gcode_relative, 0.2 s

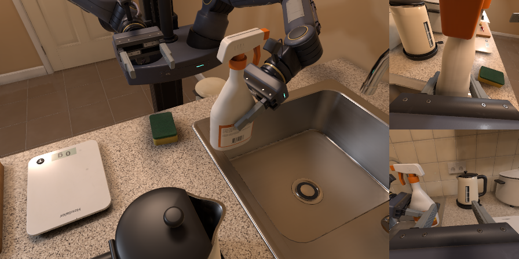R 535 -218 1130, 99 0 -12, 0 -100 0, 78. L 664 -89 1041, 14 -87 -48, -99 -16 0, 59. Camera 1032 -329 1427, -66 27 -70, 41 91 -2

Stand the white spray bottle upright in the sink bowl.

T1 G91 G1 X0.1 Y0.1 Z0.0
T2 G91 G1 X1.7 Y46.6 Z-2.5 A0.0 B0.0 C0.0 S50.4
